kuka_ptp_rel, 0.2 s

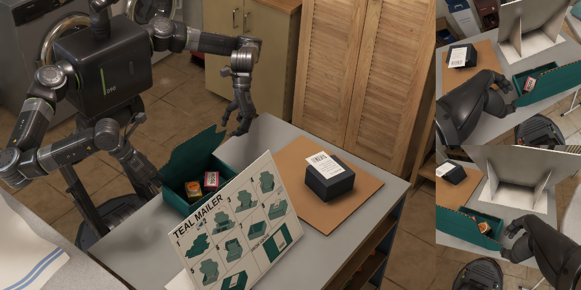R joints 70 53 -53 112 81 -82 66, 452 -157 1038, -28 47 -84, 95 0 -31, 30, tips 15 24 124, 23 70 126, 6 69 125, -10 40 66, -21 39 59. L joints 67 52 -49 112 80 -84 66, 453 158 1039, -27 -47 -84, -95 0 31, 30, tips 15 -24 124, 24 -69 125, 7 -69 125, -10 -40 66, -21 -40 59. Torso joints 302. Base. Camera 1538 -876 2279, -56 50 -66, 68 73 -1

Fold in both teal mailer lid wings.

R: PTP_REL {A1 -0.53, A2 -0.54, A3 -0.51, A4 0.49, A5 -1.00, A6 0.48, A7 0.85}
R: GRIP(29.8)
L: PTP_REL {A1 -0.34, A2 -0.47, A3 -0.76, A4 0.45, A5 -0.90, A6 0.59, A7 0.82}
L: GRIP(29.4)
L: SET_middle({middle_x 0.0, middle_y -1.0, middle_z 0.0})
